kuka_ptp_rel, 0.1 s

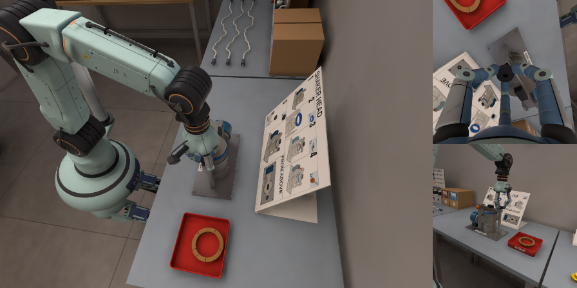R joints 16 3 97 3 69 -130, 408 -113 196, 0 0 -100, -39 92 0, 24, tips 0 -20 146, 19 10 145, -16 10 145. Torso joints 181. Camera 506 -439 731, -11 58 -81, 99 6 -9

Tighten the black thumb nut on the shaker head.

PTP_REL {A1 -0.01, A2 0.07, A3 -0.01, A4 -0.06, A5 -0.05, A6 11.92}
GRIP(21.1)
